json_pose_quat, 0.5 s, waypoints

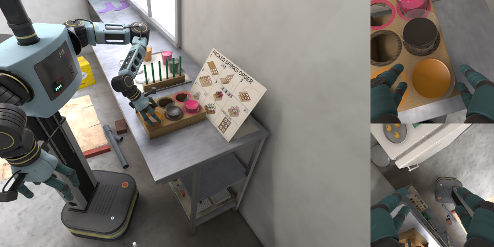R 308 -414 1188, 0 1 -100, -100 -9 0, 84, tips 18 -50 132, 19 50 131, -19 50 131, -19 -50 131. L 424 104 991, 47 18 -87, 35 -94 0, 96, tips 18 55 131, 19 -57 131, -19 -55 131, -19 54 132. Base. Camera 673 -648 1698, -9 71 -70, 99 14 1
{"right": {"position": [0.308, -0.414, 1.188], "rotation": [0.001, -0.738, 0.674, 0.003], "gripper": 0.084, "thumb": [0.018, -0.050, 0.132], "index": [0.019, 0.050, 0.131], "middle": [-0.019, 0.050, 0.131], "ring": [-0.019, -0.050, 0.131]}, "left": {"position": [0.424, 0.104, 0.991], "rotation": [0.047, -0.950, -0.174, -0.254], "gripper": 0.096, "thumb": [0.018, 0.055, 0.131], "index": [0.019, -0.057, 0.131], "middle": [-0.019, -0.055, 0.131], "ring": [-0.019, 0.054, 0.132]}, "base": [0.000, 0.000, 0.000]}

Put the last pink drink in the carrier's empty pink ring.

{"right": {"rotation": [0.000, -0.738, 0.674, 0.002], "middle": [-0.019, 0.050, 0.132]}, "left": {"position": [0.419, 0.155, 1.094], "rotation": [0.047, -0.952, -0.178, -0.245], "gripper": 0.094, "index": [0.019, -0.056, 0.131], "middle": [-0.019, -0.056, 0.131], "ring": [-0.019, 0.056, 0.131]}}
